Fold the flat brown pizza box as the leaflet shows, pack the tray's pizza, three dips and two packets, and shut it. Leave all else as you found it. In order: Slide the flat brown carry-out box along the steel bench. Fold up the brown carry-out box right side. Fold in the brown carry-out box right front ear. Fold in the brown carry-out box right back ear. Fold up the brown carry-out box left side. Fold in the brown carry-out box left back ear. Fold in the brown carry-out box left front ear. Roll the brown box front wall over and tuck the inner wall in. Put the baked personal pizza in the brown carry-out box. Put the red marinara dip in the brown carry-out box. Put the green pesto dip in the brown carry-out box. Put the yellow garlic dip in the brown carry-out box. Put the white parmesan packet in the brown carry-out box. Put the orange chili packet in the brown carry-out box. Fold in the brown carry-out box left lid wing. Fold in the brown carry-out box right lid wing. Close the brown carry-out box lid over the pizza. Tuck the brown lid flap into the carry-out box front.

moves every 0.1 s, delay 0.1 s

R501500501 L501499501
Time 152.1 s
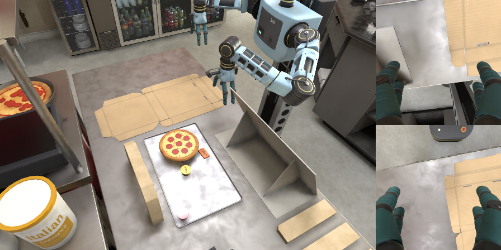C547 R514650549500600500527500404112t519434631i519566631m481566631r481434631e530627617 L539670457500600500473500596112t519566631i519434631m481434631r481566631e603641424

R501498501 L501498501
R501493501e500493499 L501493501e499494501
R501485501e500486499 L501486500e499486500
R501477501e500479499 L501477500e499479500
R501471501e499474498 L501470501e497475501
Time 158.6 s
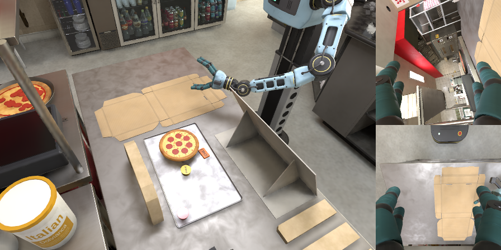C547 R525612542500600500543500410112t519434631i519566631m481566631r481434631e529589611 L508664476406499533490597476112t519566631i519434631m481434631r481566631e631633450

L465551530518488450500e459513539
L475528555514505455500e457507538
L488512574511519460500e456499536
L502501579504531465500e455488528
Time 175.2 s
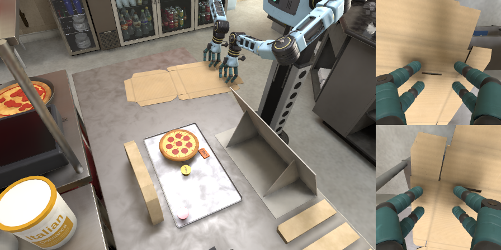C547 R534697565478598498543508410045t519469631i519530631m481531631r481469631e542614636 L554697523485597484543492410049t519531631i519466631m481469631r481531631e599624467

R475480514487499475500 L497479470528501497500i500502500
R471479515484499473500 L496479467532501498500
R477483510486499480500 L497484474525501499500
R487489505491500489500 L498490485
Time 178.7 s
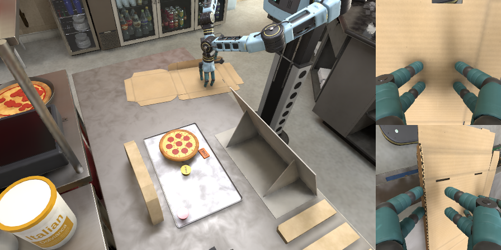C547 R536690562514587452523450416021t519475629i519512627m481513627r481474630e549605651 L526700519500600500526500403047t518532631i519470630m481471630r481533631e590620484

R506504477t500500502i500506505m500505505r500505501 Lm500496501
R503500490501500500500t500483505i500529509m500528509r500480506 Li500498501m500495501
R497487507506500502500t500481504 Lr500497500
R496477521511500504500t500480503r500482503 Lt500498500
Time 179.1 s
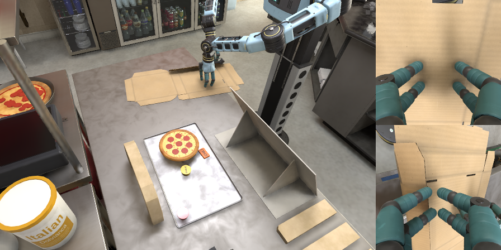C547 R538690554514587453523451416021t519479630i519516629m481516629r481482629e547608646 L526700519500600500526500404047t519532631i519469631m481470631r481532631e589620485

R505477534517500506500t500490501r500487502 Lt500498501
R520484540520500506500t500500499i500504500r500488501 Lr500497501
R535493544522500507500t500504500r500495501 Lt500498501i500499501
R541498542522500507500t500504500r500499500
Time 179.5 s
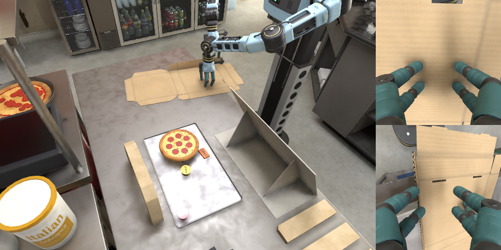C547 R541684565509595469526468409049t519465631i519531631m481530631r481468631e549603652 L526700518500600500526500404047t519531631i519469631m481469631r481531631e589620485

R532500531516500505500
R518500517 Lm500496501
Rr500501500 Lm500496501r500498500
R502500502502500500500
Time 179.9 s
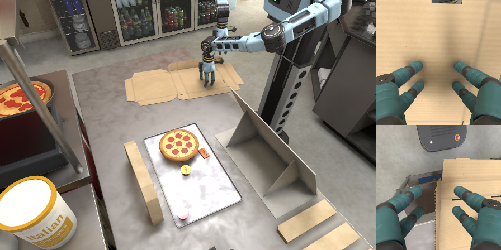C547 R550684574504599485527484405047t519468631i519531631m481531631r481468631e551602654 L526700518500600499526499404047t519531632i519468631m481469631r481531631e589620485

Lt500498500
hold
R501510497
R502527491
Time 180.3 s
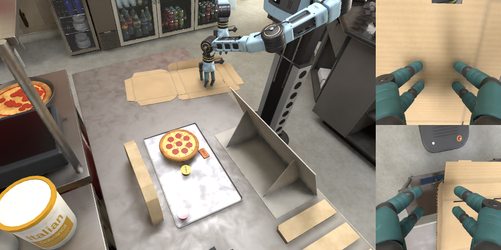C547 R551684575504599486527486405047t519468631i519531631m481531631r481468631e551602653 L526700518500600500526500404047t519531632i519468631m481469631r481531631e589620485

R506536485 Lt500499499
R511533479
R512519473e487520472 Lr500498499
R511503467 Li500499500
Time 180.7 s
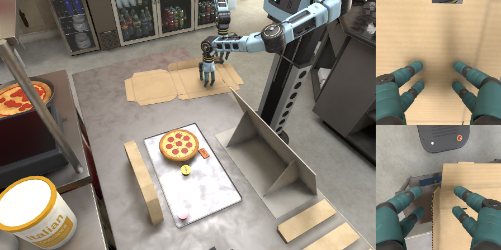C547 R553694570504599487527486405047t519468631i519531631m481531631r481468631e547610646 L526700519500600500526500404045t519530631i519469631m481469631r481531631e589620485

R501492463 Lt500501500
R489488463
R475491469r500502500 Lt500501501
R465496479r500503500 Lt500502501
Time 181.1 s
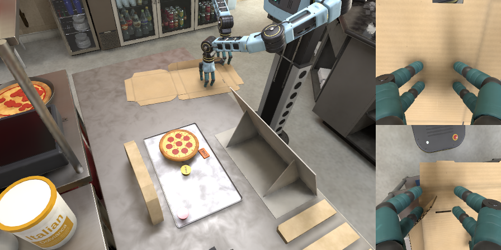C547 R553693560504599487527486405047t519468631i519531631m481531631r481467631e543613638 L526700519500600500526500404045t519530630i519469631m481470631r481532631e590620485

R466499489 Lm500495501
R477500495r500503499 Li500498501m500494501r500498501
R494491498r500502499
R509473499
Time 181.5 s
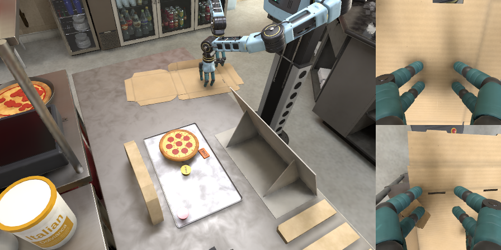C547 R543692555504599486527486405047t519468631i519531631m481531631r481470631e541612634 L526700519500600500526500404045t519530631i519469631m481470631r481530631e589620485

R506464499500500501500 Lt500502501
R489468498499501503500r500499500 Lt500503501r500500501
R467481498499501506500
R449492497498501508500r500498501 Li500497501
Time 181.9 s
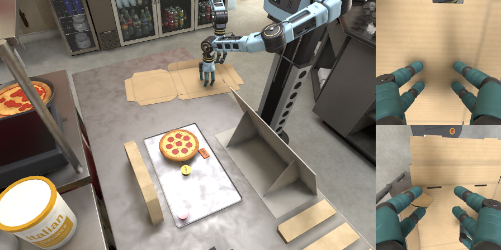C547 R544683554502599486527486405047t519468631i519531631m481531631r481471630e540610636 L526700519500600500527500404045t519530631i519469631m481469631r481530631e589620485

R439498497497501509500e496491498
R434500497497501509500 Lm500494500r500501500
R432501497497502510500
R432501497497502510500 Lm500494500
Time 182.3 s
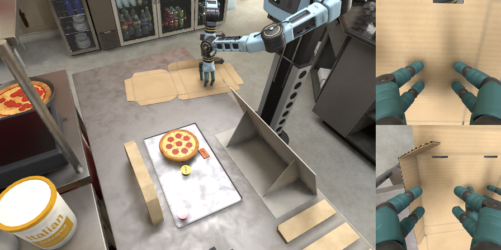C547 R523681554492598483527486405047t519468631i519531631m481531631r481469631e539607635 L526700519500600500527500404045t519531631i519470631m481468631r481530631e589620485

R432502497497502511500 Lt500503500
R431501497497501511500 Li500496500m500498500
R431501497497501511500 Lt500503501i500495501
R431502497497501511500 Lt500503501m500500501r500501501
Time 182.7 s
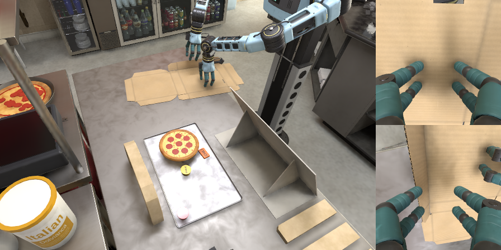C547 R500682554481596480527486405047t519468631i519531631m481531631r481469631e537607631 L526700519500600500527500404045t519531631i519470631m481465631r481531631e589620485

R434503496497502510500 Lm500501501
R437505496497502510500 Li500494501m500502501
R450515494498502508500e495507473 Lm500502500
R470529490499501506500 Lm500503500
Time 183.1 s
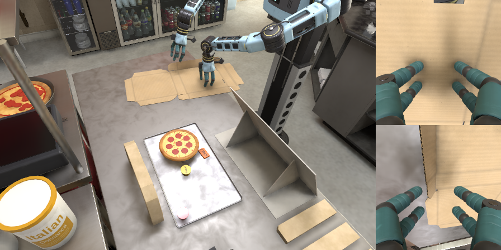C547 R478683553472593478527486405047t519468631i519531631m481531631r481469631e535609624 L526700519500600500527500404046t519532631i519469631m481465631r481531631e589620485

R488536484
R498532478 Lm500504500
R504518472 Lm500505500
R509502467 Li500494500
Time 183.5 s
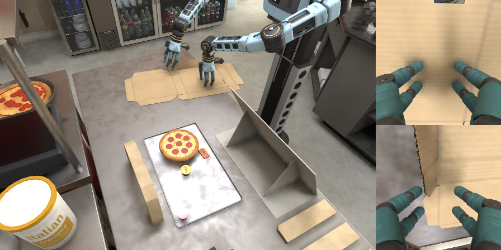C547 R473692549469592478527486405047t519468631i519531631m481531631r481469631e535613616 L526700519500600500526500404047t519532631i519469631m481465631r481531631e589620485

R518492469 Lm500506499
R528488474
R535490485t500502500 Lm500507499
R539494499t500502499 Lt500497500i500504500r500495500
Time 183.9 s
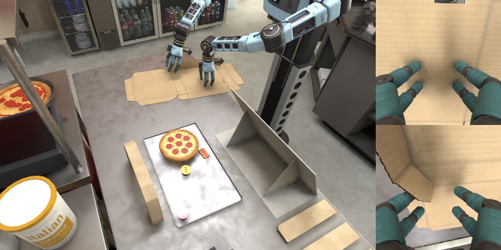C547 R478691539468592478527486405048t519467632i519531631m481531631r481469631e535614612 L526700519500600499527499404050t519532631i519466631m481469631r481531631e589620485

R537501513t500503499 Lt500493499i500512499m500508499r500489498
R531507524e504496531 Lt500492498i500515498m500509498r500487497
R521510525e505498526 Lt500494499i500512499m500505500r500491499
R512507517e503498516 Lt500497500i500509499m500501500r500498500
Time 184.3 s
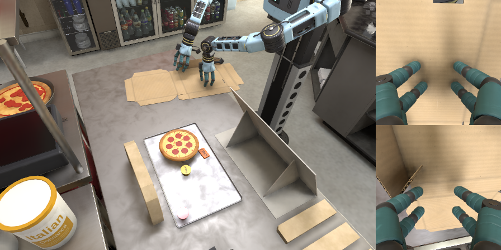C547 R489691541467592478527486405045t518470631i519531631m481531631r481469631e536613619 L526700519500600500527500404047t519529631i519467631m481476630r481526630e589620485

R502496503t500499500 Lt500500501i500505500m500496501r500504501
R492479488500500500500 Li500503500m500495501r500506501
R487467481 Lt500501501m500494501r500506501
R487463481499500498500 L502506498i500501501r500506501
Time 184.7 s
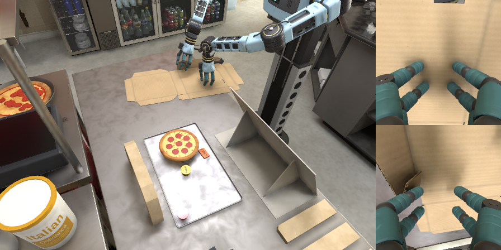C547 R490689544467592477527486405045t518470631i519531631m481531631r481469631e535611621 L526700519501600500527500404042t519528630i519470630m481477630r481523630e589620485

R498470495497499495500 L502505498m500495501
R513483516494498491500 L502502499t500502501m500495501
R527496534491497488500 L502500499i500500501r500504501
R535504545490496486500 L502497499
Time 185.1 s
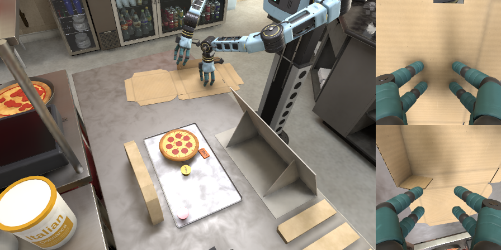C547 R490680543473593473527481406046t518470631i519531631m481531631r481469631e536608627 L526700519501600500527500404042t519528631i519470631m481473630r481526630e589620485

R539506549489496486500 L502495499
R541507549490496485500 L502492499
R542507549490496485500 L502491499t500502500i500499500m500498500r500503500
R542507550490496484500 L502491499
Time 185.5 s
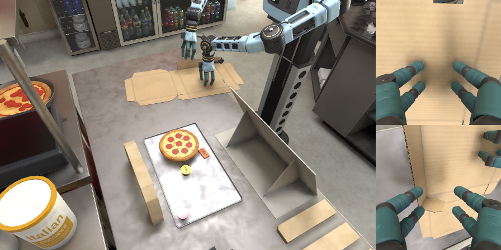C547 R501682556487592463527467409046t518469631i519531631m481531631r481469631e542606641 L526699519500600500527500404044t519530631i519470631m481471631r481529631e590620483

R534506542491497487500 L502493499r500502500
R522504527
R511502512497499496500
L501499499
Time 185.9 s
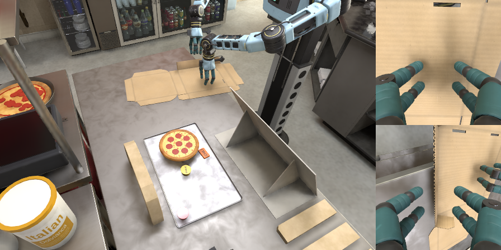C547 R513684570501588452524454415046t518469631i519531631m481531631r481469631e551602654 L526697519500600500527500404046t519531631i519469631m481469631r481531631e590619482

hold
hold
hold
hold
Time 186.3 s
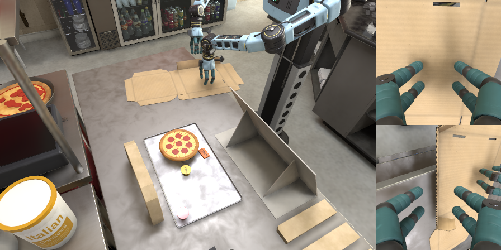C547 R514684571502588452524453415046t518469631i519531631m481531631r481469631e552602654 L526697519500600500527500404046t519531631i519469631m481469631r481531631e590619482

L502499500
R502500500 L502499500
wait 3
R503507496t500504501i500495500m500495500r500506500 L502497499e498496500
R506514492500501500500 L502495499500501500500
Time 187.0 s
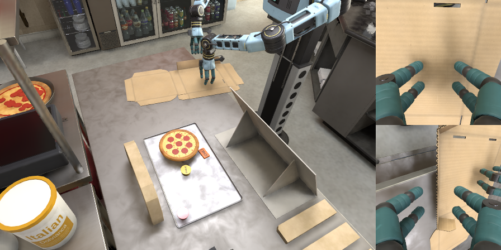C547 R514684571502588452524453415046t518469631i519531631m481531631r481469631e551602654 L526697519500600500527500404046t519531631i519469631m481469631r481531631e589619482

R507520489t500505501i500495500m500495500 L502493498
R508521488500502500500t500501499i500498499m500498499r500503499 L502493498500501500500
R508522488t500508498i500488497m500488497r500512497e493511488 L502493499500501500500
R508521488500502500500t500502500i500499500m500499500r500502500e493509488 L502493499500502500500
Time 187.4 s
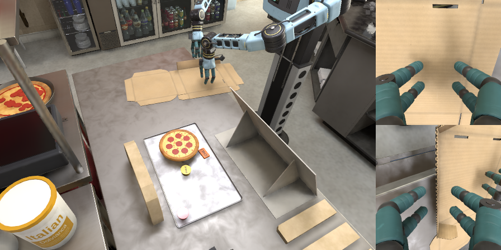C547 R515691567502588452522453415036t518474631i519526631m481526631r481475631e550606651 L526695518500600500526500403046t519531631i519469631m481469631r481531631e589617480

R506514491t500507499i500491498m500491498r500510498
Rt500498501i500503501m500503501r500496501
R503502498 L502498500
hold
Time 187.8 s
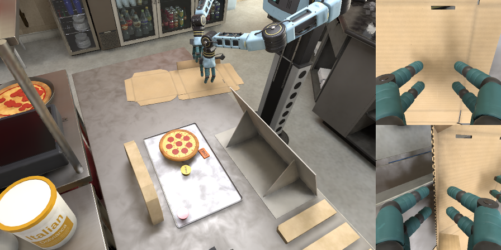C547 R517695565502588452521453414025t518479630i519520630m481520630r481481630e548607648 L526693518500600500524500403046t519531631i519469631m481469631r481531631e589617480

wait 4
R501499499 L501500499
hold
hold
hold
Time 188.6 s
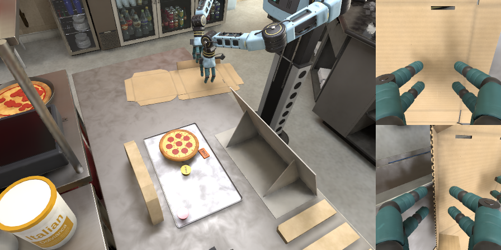C547 R517695565501588452521453414032t518476631i519524631m481524631r481476631e548607648 L526693518500600500524500403046t519531631i519469631m481469631r481531631e589617480

Rt500505500i500496500m500496500r500505500 L502499499
R501499500
Rt500505500i500496500m500496500
Rt500505500i500496500m500496500r500505500
Rt500505500i500496500m500496500r500505500
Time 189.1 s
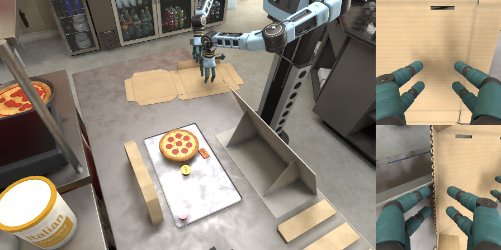C547 R517695565501588452521453414023t518481631i519520631m481520631r481481631e548607648 L526693518500600500524500403046t519531631i519469631m481469631r481531631e589617480

Rt500505500i500496500m500496500r500505500
Rt500505500i500496500m500496500r500505500
Rt500505500i500496500m500496500r500505500
Rt500505500i500496500m500496500r500505500
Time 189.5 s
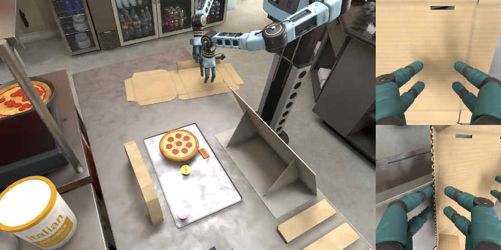C547 R517695565501588452521453414012t518488631i519516631m481515631r481487631e548607648 L526693518500600500524500403046t519531631i519469631m481469631r481531631e589617480

Rt500506500i500496500m500496500r500505500
Rt500506499i500496500m500496500r500505500
Rt500505499i500496500m500496500r500505500
Ri500499500m500496500r500505500
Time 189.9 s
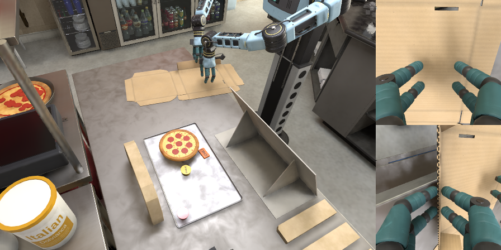C547 R517695565501588452521453414002t518493631i519512631m481511631r481492631e548607648 L526693518500600500524500403046t519531631i519469631m481469631r481531631e589617480

Rt500506497i500491496m500491496r500509496
Rt500518489i500474484m500474484r500525483
Rt500527481i500461470m500461469r500537468
R500499499500499500500t500529479i500460466m500460465r500539464 L509499498503498501500
R499499499500496500500t500528480r500538465 L522499494507496503500
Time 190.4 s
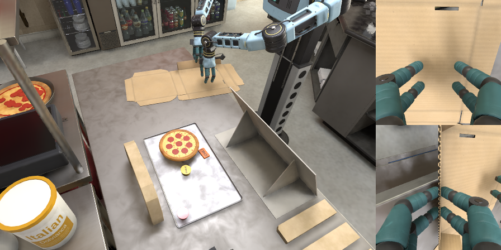C547 R517695565501588452521453414000t518496629i519509629m481508630r481496630e548607648 L526693518500600500524500403046t519531631i519469631m481469631r481531631e589617480

R498499499500494500500t500527480i500461467m500461466 L534498490511494505500
R497499499500493500500 L541497488513493505500
R497499500500493500500 L544497488514493505500
R496499500500493500500 L545497489515493505500
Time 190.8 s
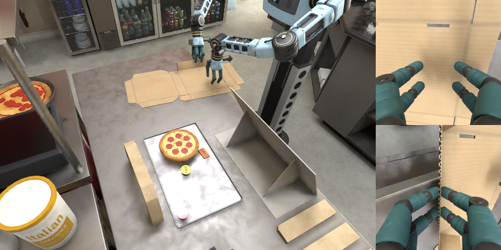C547 R516695564505588452527453416000t518496629i519509629m481508629r481496630e548608647 L536693515495599511530512405046t519531631i519469631m481469631r481531631e597619466

R496499501500493501500 L546497489515493505500
R496499501500492501500 L545497489515493505500e551502460
R496499500500492500500 L545497488515493505500e552499464
R496499500500492500500 L545498488515493505500
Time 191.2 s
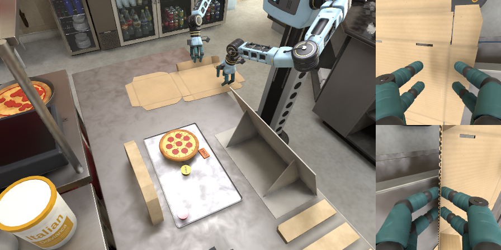C547 R514695565508588452534453419000t518497629i519509629m481508629r481496630e547608646 L550692512487596526536529412046t519531631i519469631m481469631r481531631e612621451

R497499500500494500500 L538498490512494504500
R499499500 L525499494508496502500
hold
hold
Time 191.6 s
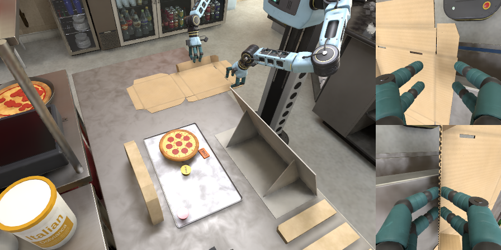C547 R513695565511588453539453421000t518497629i519509629m481508629r481496630e546609645 L561691509481591537540542419046t519531631i519469631m481469631r481531631e628620441

hold
hold
Rt500521487i500468478m500468477r500531476 L501499500
Rt500508496i500488494m500488494r500512494
Rt500499500i500501500m500501500r500499500
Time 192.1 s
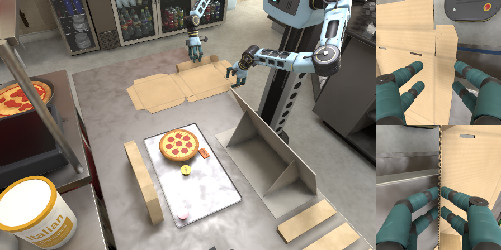C547 R513695565511588453539453421000t518496629i519509629m481508630r481495630e546609645 L561691509482591538540542419046t519531631i519469631m481469631r481531631e628620441

Rt500497500i500503500m500503500r500497500
Rt500495500i500505500m500505500r500495500
Rt500482500i500517500m500517500r500482500
Rt500481501i500516501m500516501r500482500
Rt500486501i500509501m500510501r500486501
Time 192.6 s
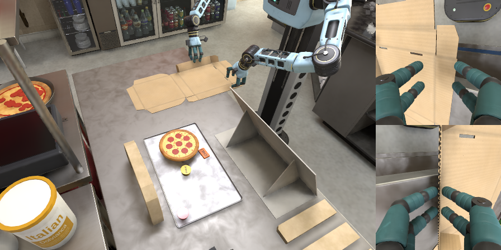C547 R513695565511588453539452421018t518485630i519519630m481518630r481485631e546609645 L561691509482591538540542419046t519531631i519469631m481469631r481531631e628620441

Rt500495501
hold
R501497501
R499484507501500500500
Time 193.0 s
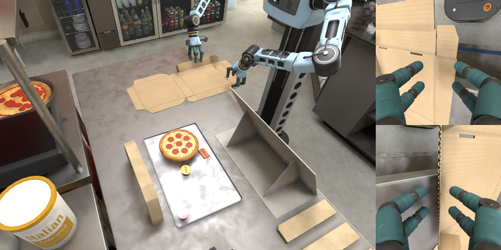C547 R513695565511588453539453421032t518476631i519524631m481524631r481476631e546609645 L561691509482591538540542419046t519531631i519469631m481469631r481531631e628620441

R498471510502500501500 L501500499
R501472502507499501500 L501501498
R506482487513499502500 L501501497500501501500
R510494472518499503500 L500502495
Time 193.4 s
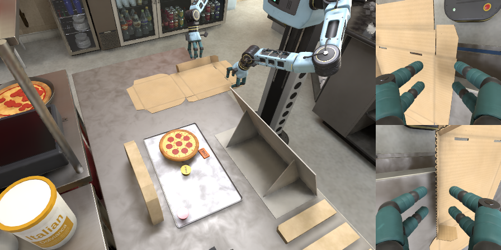C547 R513688567511590457539456419032t518476631i519524631m481524631r481475631e547606647 L561691509482591538540542419046t519531631i519469631m481469631r481531631e628620441

R512501464522499504500e475506455 L500503494500502500500
R513509461522500505500 L500509494502502501500
R513515462522500507500 L501515496503501501500
R514524464521500508500 L501526498505500503500
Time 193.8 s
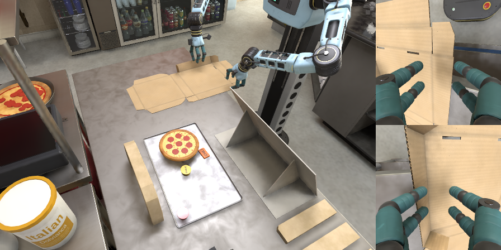C547 R516690554508598482541481411032t518476631i519524631m481524631r481475631e538609631 L560694507482590540538544419046t519531631i519469631m481469631r481531631e629621441

R515531467519500509500 L500531502506500504500
R512531477513500507500 L496527511505500503500
R507526487 L492515518503500502500
R503517496 L492496519
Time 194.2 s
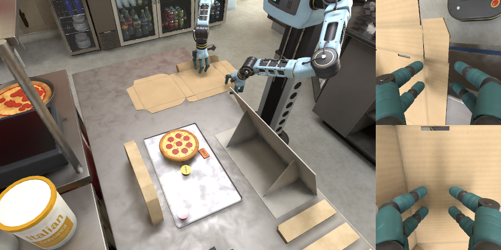C547 R519699546501600499542499409032t518476631i519524631m481524631r481475631e535613617 L560702508479587545537549421046t519531631i519469631m481469631r481531631e630624443

L495481514
L496473510
Rr500501500 L494470510t500498500
Ri500501501 L491472515r500495500
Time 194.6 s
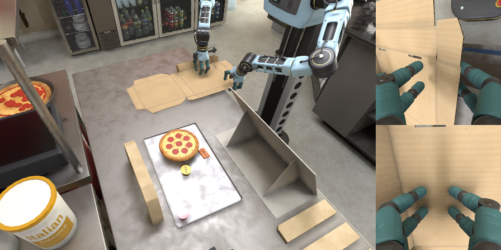C547 R519700545499600500542500409032t518474631i519523630m481523630r481474631e535615614 L558697512479587545537550421050t519535632i519469631m481469631r481535631e627625445

Ri500501501m500501501r500502500 L489475521t500494500
Rt500506498i500495499m500495499r500508498 L486482527t500493499r500492499
Rt500510497i500489497m500489497r500514496 L485489529r500491499
Rt500512497i500486496m500485496r500517495 L484497531t500491499r500490499
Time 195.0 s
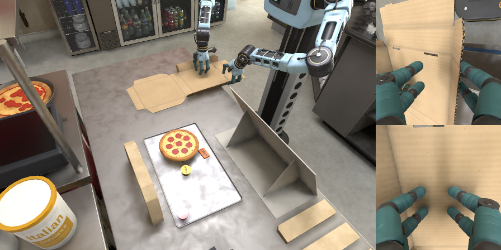C547 R519700545499600500542501409026t518477630i519519629m481520629r481477630e535615614 L555690519479587545537549421050t519535631i519469631m481469631r481536631e622624447

Rm500489497 L485503529r500490499e478506516
Rt500503500i500498500m500498500r500504499 L489503521t500491499r500489499
Rt500494503i500514504m500514504r500487504 L495499510500500500500r500490499
Rt500492503 L502486495495500498500r500490499
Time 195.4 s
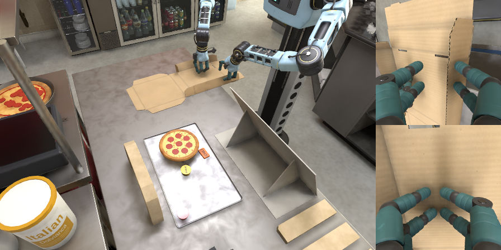C547 R519701546499600501542501409013t518481628i519510627m481511627r481490627e535615614 L552691526479587544537549421046t519531631i519469631m481469631r481533631e618626450

Rt500491504 L506475482490500496500
Rt500492503i500510502m500510502r500491502 L496474472487500497500
Rt500492503i500508502m500509502r500492502 L481480467486499499500
R501507503i500507502m500508502r500493502 L464488464487498502500t500503500r500501500
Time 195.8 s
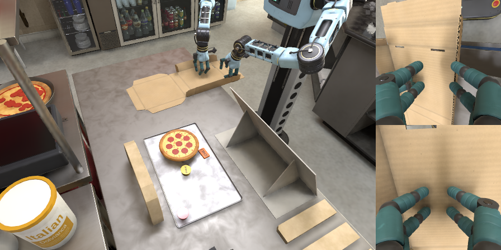C547 R519700545499600500542501409027t518478630i519522630m481522630r481478630e535615613 L552685519482592535538540417041t519526630i519469631m481469631r481525630e616622448

Rt501492503i500507502m500507502r500494501 L453494463487497504500t500505501r500505501
Rt501491503r500494501 L447497464488497506500r500507501
Rt501491502 L445498463488497507500
Rm500505501 L445498463488496508500
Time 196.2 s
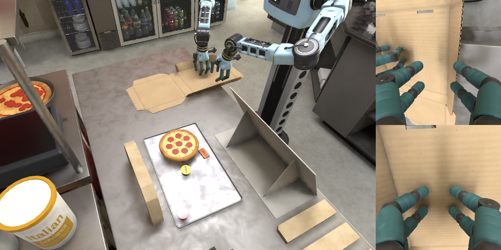C547 R519700545500600500542500409030t519478631i519525631m481525631r481474631e535615613 L536683507477595522539530413045t519530631i519469631m481469631r481529631e610618450

Rt500490502 L444498463487496508500t500501500e476490516
Rr500499500 L444499463487496508500e474490519
Rt500489501 L444499463487497508500e473490523
Ri500504501m500504501r500500501 L444499462488497508500
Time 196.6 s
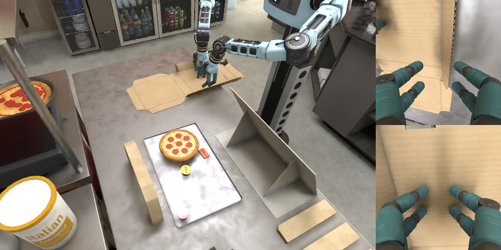C547 R519700545500600500542500409031t519478631i519525631m481525631r481473631e535615613 L518683495468594509540522411046t519531631i519469631m481469631r481531631e603615456

Rr500501500 L448498465488497507500
Rm500503501 L463498475491498506500
Rr500501500 L480498486
Ri500503501r500502500
